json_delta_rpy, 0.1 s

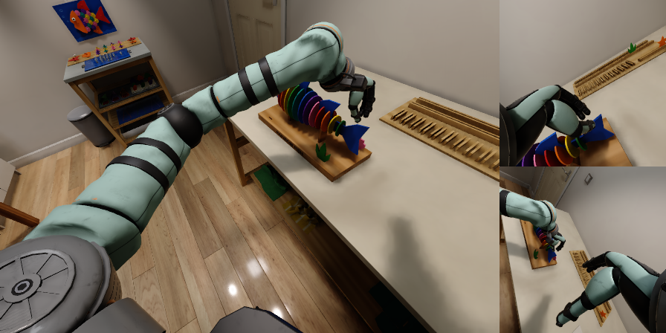R 422 -60 1177, 0 0 -100, 100 0 0, 81, tips 13 -11 103, 18 88 105, 3 89 106. L 643 35 949, -5 -30 -95, -91 40 -8, 11, tips 13 -28 104, 17 -51 106, 4 -52 105. Base. Head 30 37. Camera 202 44 1251, 51 40 -76, 48 -87 -13

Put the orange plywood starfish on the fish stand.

{"right": {"position": {"x": 0.1, "y": -0.4, "z": -0.1}}, "left": {"position": {"x": 4.4, "y": -23.4, "z": 0.4}, "rotation": {"roll": -0.5, "pitch": 0.3, "yaw": 3.5}}}
